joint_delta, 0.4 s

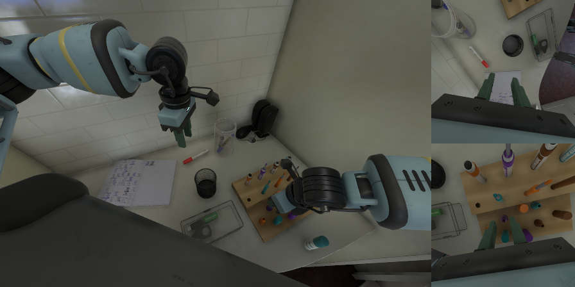R joints 126 33 -124 123 -112 53 -126, 417 -106 84, 18 17 -97, 69 -72 0, 30. L joints 135 48 -100 117 -76 89 162, 436 208 265, -1 0 -100, -100 -8 1, 36. Torso joints 417. Base. Head 19 48. Camera 183 25 572, 63 22 -74, 32 -95 0

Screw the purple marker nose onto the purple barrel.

R477494493488475491503500 L499500499500499499500500 B500500500 E499500
